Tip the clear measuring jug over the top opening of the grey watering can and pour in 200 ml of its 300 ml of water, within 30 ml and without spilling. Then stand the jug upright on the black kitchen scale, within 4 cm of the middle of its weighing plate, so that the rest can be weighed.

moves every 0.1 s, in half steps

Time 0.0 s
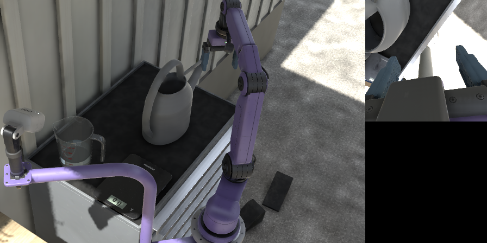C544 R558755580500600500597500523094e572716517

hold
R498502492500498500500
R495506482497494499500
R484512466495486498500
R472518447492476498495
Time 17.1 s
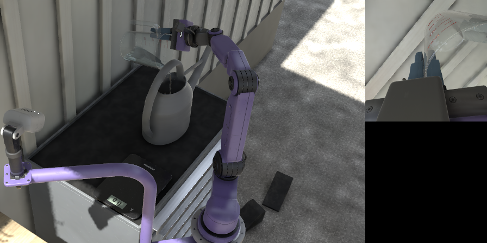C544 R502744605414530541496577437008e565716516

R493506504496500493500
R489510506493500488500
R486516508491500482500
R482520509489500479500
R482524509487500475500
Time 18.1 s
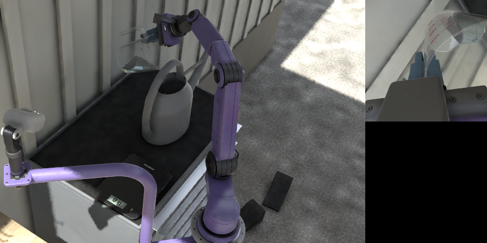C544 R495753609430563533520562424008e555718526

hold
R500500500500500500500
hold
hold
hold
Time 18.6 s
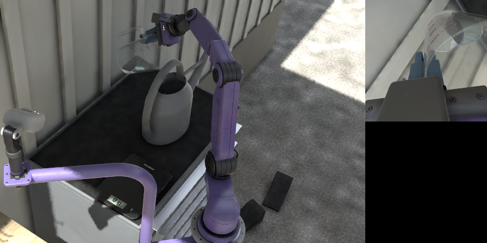C544 R495754609431565532522561424008e555718526

hold
hold
hold
hold
R494490497
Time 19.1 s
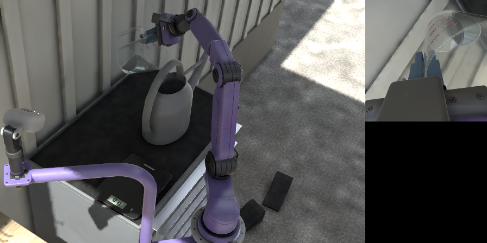C544 R495754609431565532522561424008e555718526

R482480492500498500500
R465468478499494498500
R450460461498494496500
R440460439497494495500
R438464418495492491500
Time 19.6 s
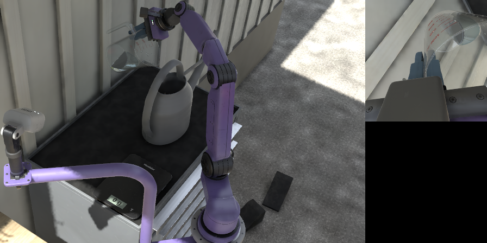C544 R484746600432568528527559424008e550717523

R450476402492494486500
R467494393492498481500
R484514390490500478500
R499532392487502475500
R512550400486504474500
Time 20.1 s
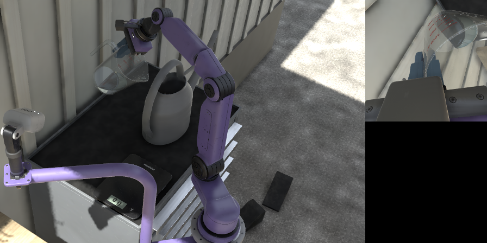C544 R476746571446581521538546420008e548715508

R522562406485502472500
R527570415484502470500
R526578422486502469500
R528584426484502470500
R528584430484502470500e502500495
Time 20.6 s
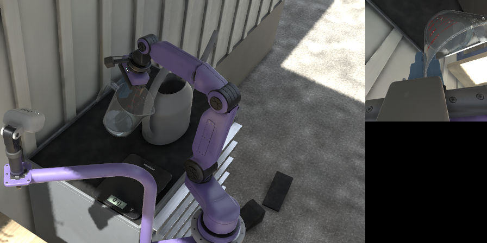C544 R483767548472595510546523414008e551716499

R528586433485502472500
R529588435486500474500
R527588440487500475500
R524584447488502477500
R519572456491502482500
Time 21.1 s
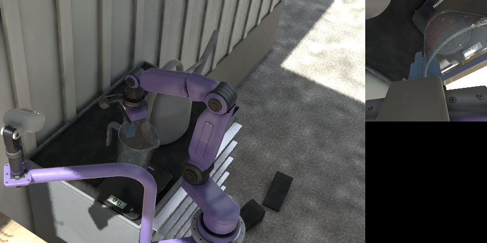C544 R490792531496600498547500412008e548716499

R513558470492500489500
R508540485494500494500
R502524492
R501512497
hold
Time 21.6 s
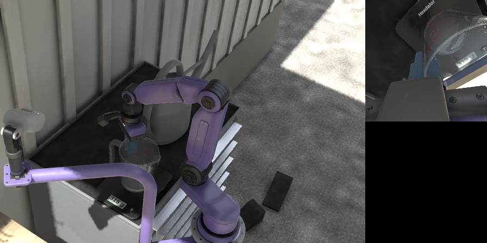C544 R492802526502600494547494412008e544715500

hold
hold
R500500500503500501537
R500502500502500499500
hold
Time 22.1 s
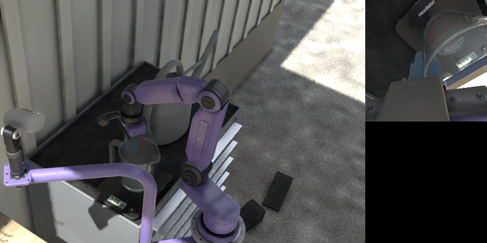C544 R492802526502600494547494412008e544715500

hold
hold
hold
hold
R500492500
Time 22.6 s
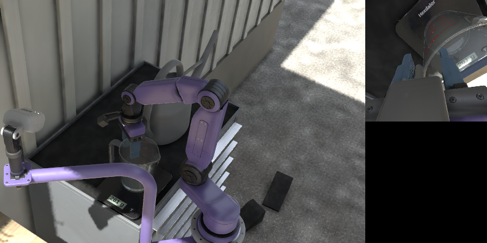C544 R492802526503600495547494412045e544715500

R499480503
R499464503
R499446503
R497430504
R497418504500500500540
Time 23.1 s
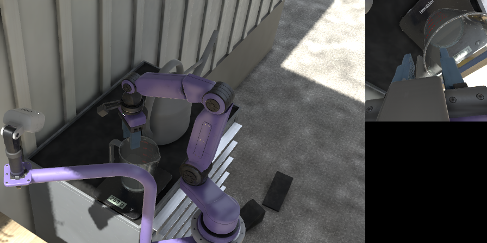C544 R492790527502600495547494412045e548716498

R498418505500500500540
R498426505500500500540
R499444503500500500532
R498462501
R498478501
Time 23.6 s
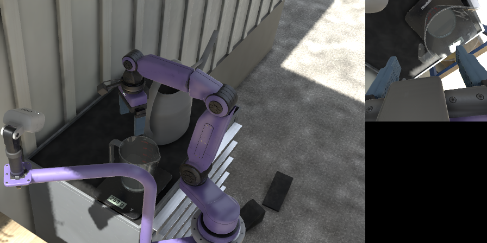C544 R492772528502600495547495412094e549716497

hold
hold
hold
hold
hold
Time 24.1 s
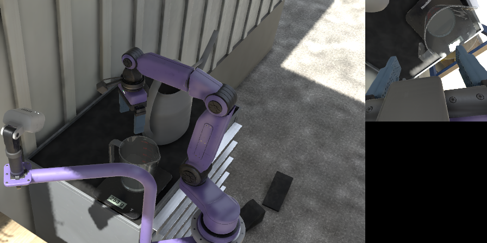C544 R492771528502600495547495412094e549716497

hold
hold
hold
hold
hold
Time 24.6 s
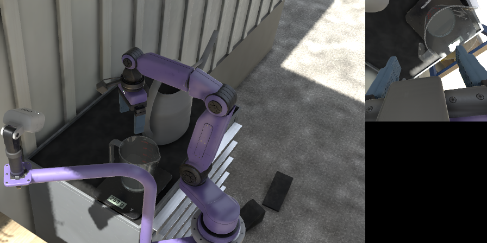C544 R492771528502600495547495412094e549716497

hold
hold
hold
hold
hold
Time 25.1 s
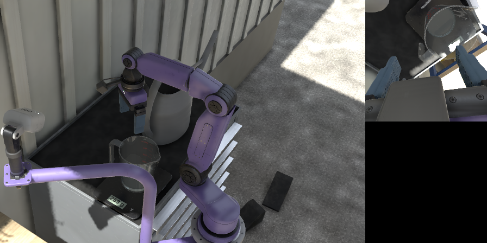C544 R492771528502600495547495412094e549716497

hold
hold
hold
hold
hold
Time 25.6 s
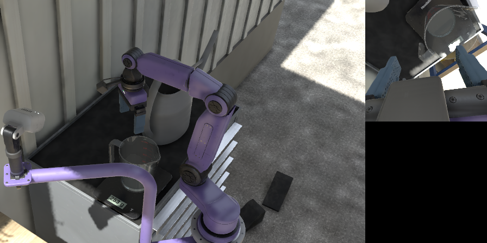C544 R492771528502600495547495412094e549716497

done
